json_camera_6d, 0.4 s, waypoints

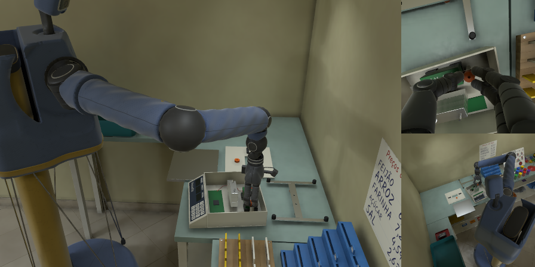R 207 262 1491, 2 87 49, -32 47 -82, 14, tips 0 -20 176, 15 16 177, -15 17 177. Base. Camera 1048, -1 -87 -49
{"arm": {"position": [0.207, 0.262, 1.491], "rotation": [0.949, 0.139, -0.284, -0.315, 0.470, -0.825], "gripper": 0.014, "thumb": [0.000, -0.020, 0.176], "index": [0.015, 0.016, 0.177], "middle": [-0.015, 0.017, 0.177]}, "base": [0.000, 0.000, 0.000]}

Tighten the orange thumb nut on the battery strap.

{"arm": {"position": [0.208, 0.262, 1.490], "rotation": [0.452, 0.433, -0.780, -0.892, 0.231, -0.389], "gripper": 0.000, "thumb": [0.000, -0.010, 0.172], "index": [0.015, 0.011, 0.175], "middle": [-0.015, 0.010, 0.175]}, "base": [0.000, 0.000, 0.000]}
